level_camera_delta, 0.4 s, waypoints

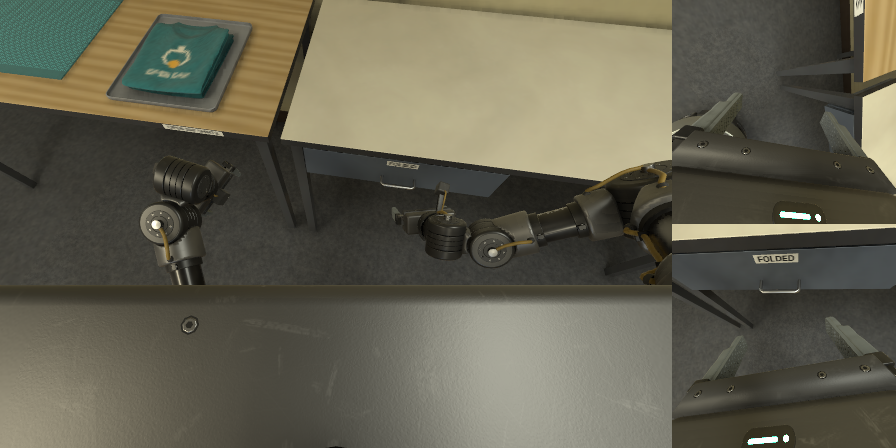R 217 689 349, 0 74 67, 100 -6 7, 110. L -288 628 368, -7 91 42, 58 -30 75, 110. Base. Head 0 66. Camera 866, 0 91 41, 100 0 0

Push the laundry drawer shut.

done
